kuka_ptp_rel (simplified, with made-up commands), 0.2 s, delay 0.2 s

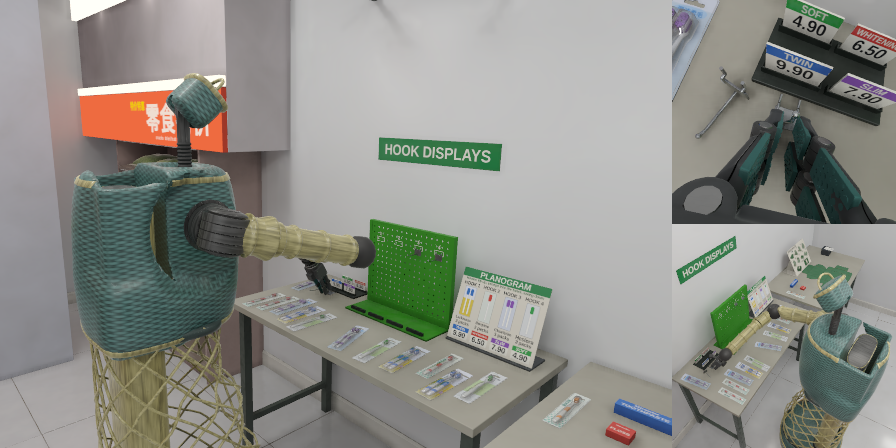R joints 76 3 79 84 44 72 84, 779 261 36, 52 8 -85, 15 -99 1, 14. Torso joints 695. Base. Camera -499 -1481 798, 59 78 -21, 80 -60 2

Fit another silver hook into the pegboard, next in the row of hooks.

PTP_REL {A1 -0.02, A2 0.04, A3 0.01, A4 0.06, A5 0.01, A6 -0.08, A7 -0.03}
GRIP(0.0)
